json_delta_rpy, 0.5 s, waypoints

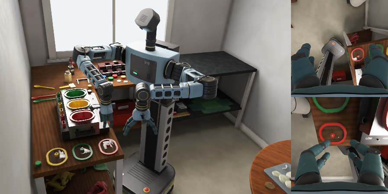R 415 -16 157, -1 -1 -100, -52 -86 1, 46, tips 19 -30 131, 19 33 131, -19 33 131, -19 -34 131. L 448 252 252, 0 0 -100, 70 -71 0, 112, tips 19 76 126, 19 -75 126, -19 -75 126, -19 75 126. Base. Camera 1258 835 1013, -71 -50 -49, -60 80 6

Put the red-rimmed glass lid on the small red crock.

{"right": {"position": {"x": -0.5, "y": 38.8, "z": -52.4}, "rotation": {"roll": 0.4, "pitch": -0.4, "yaw": 0.4}, "grip": 0.23, "thumb": {"thumb_x": 0.0, "thumb_y": 5.9, "thumb_z": -1.0}, "index": {"index_x": 0.0, "index_y": -9.8, "index_z": -1.1}, "middle": {"middle_x": 0.0, "middle_y": -9.6, "middle_z": -1.1}, "ring": {"ring_x": 0.0, "ring_y": 12.2, "ring_z": -1.1}}, "left": {"position": {"x": 0.1, "y": -0.1, "z": 0.0}, "index": {"index_x": 0.0, "index_y": 0.2, "index_z": -0.4}, "middle": {"middle_x": 0.0, "middle_y": 0.5, "middle_z": -0.8}, "ring": {"ring_x": 0.0, "ring_y": -0.2, "ring_z": 0.1}}}
